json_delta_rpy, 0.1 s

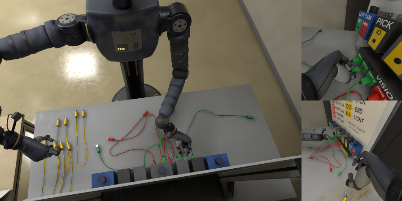R 490 -352 294, -29 37 -88, 78 62 0, 14, tips 17 26 106, 18 68 107, 6 43 74, -10 40 66, -22 40 59. L 579 221 56, 74 0 -67, -1 -100 -1, 5, tips 16 -32 124, 16 -58 126, 7 -45 63, -10 -42 56, -22 -42 51. Base. Camera 709 10 1108, -40 7 -91, 15 99 1

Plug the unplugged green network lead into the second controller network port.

{"left": {"position": {"x": 1.6, "y": 0.3, "z": -0.2}, "grip": 0.01}}
